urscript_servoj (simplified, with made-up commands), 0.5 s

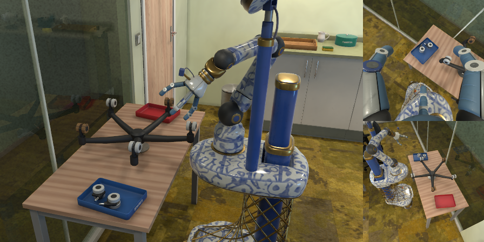R joints -36 -35 28 127 -16 48 153, 242 273 446, 65 31 -69, 23 -95 -20, 134, tips 0 -75 147, 65 37 147, -65 37 147. Torso joints 520. Base. Camera -90 1414 967, 23 -87 -44, -97 -26 1
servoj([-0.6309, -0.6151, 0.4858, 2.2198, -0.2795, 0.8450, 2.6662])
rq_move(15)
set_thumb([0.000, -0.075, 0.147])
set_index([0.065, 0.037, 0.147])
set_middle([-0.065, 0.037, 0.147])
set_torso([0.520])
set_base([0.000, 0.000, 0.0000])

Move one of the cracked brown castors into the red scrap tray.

servoj([-0.6260, -0.4147, 0.1916, 2.2502, -0.3794, 0.7026, 2.3482])
rq_move(75)
set_thumb([0.000, -0.061, 0.147])
set_index([0.048, 0.028, 0.147])
set_middle([-0.048, 0.028, 0.147])
set_base([0.000, 0.000, 0.0001])
